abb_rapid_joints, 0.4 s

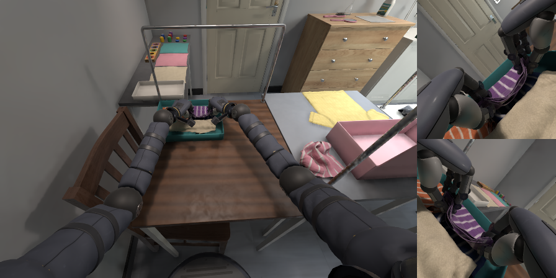R joints 47 10 -33 58 44 -30 -16, 772 -62 829, 44 24 -86, 75 42 50, 0, tips 14 39 125, 21 52 126, 3 51 126, -13 47 122, -27 49 109. L joints 42 -1 -17 61 23 -35 -14, 766 40 829, 46 -20 -86, -79 35 -50, 0, tips 16 -41 123, 22 -54 126, 4 -54 125, -13 -48 122, -27 -51 110. Torso joints 637. Base. Head -4 48. Camera 129 -6 1347, 67 -5 -74, -7 -100 0
T_ROB_R: MoveAbsJ [47.4,9.6,-32.7,57.6,44.0,-30.3,-15.6], vmax, fine, tool0;
T_ROB_R: g_MoveTo 0.0;
T_ROB_R: Set_thumb [14.5,38.5,125.1];
T_ROB_R: Set_index [21.2,51.6,126.0];
T_ROB_R: Set_middle [3.2,51.1,125.9];
T_ROB_R: Set_ring [-12.7,46.8,121.8];
T_ROB_R: Set_little [-27.3,49.2,109.4];
T_ROB_L: MoveAbsJ [41.7,-1.4,-17.0,60.9,23.4,-35.1,-13.8], vmax, fine, tool0;
T_ROB_L: g_MoveTo 0.0;
T_ROB_L: Set_thumb [15.8,-40.6,123.3];
T_ROB_L: Set_index [21.8,-54.3,125.7];
T_ROB_L: Set_middle [3.5,-54.0,124.5];
T_ROB_L: Set_ring [-12.7,-48.3,122.0];
T_ROB_L: Set_little [-27.2,-50.5,109.5];
Set_torso [637.0];
Set_base [0.0,0.0,0.0];
Set_head [-4.1,48.0];

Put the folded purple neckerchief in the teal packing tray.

T_ROB_R: MoveAbsJ [47.2,9.6,-32.6,58.0,43.5,-30.6,-15.1], vmax, fine, tool0;
T_ROB_R: Set_thumb [16.5,53.5,120.1];
T_ROB_R: Set_index [20.2,42.6,123.0];
T_ROB_R: Set_middle [3.9,46.5,123.7];
T_ROB_R: Set_ring [-12.7,47.8,121.8];
T_ROB_R: Set_little [-27.3,49.5,109.4];
T_ROB_L: MoveAbsJ [41.7,-1.4,-17.1,61.0,23.2,-35.2,-13.6], vmax, fine, tool0;
T_ROB_L: Set_thumb [15.8,-49.6,120.3];
T_ROB_L: Set_index [20.8,-47.3,122.7];
T_ROB_L: Set_middle [4.1,-51.6,123.7];
T_ROB_L: Set_ring [-12.7,-50.3,122.0];
T_ROB_L: Set_little [-27.3,-51.2,109.5];
Set_base [-0.2,0.0,0.0];
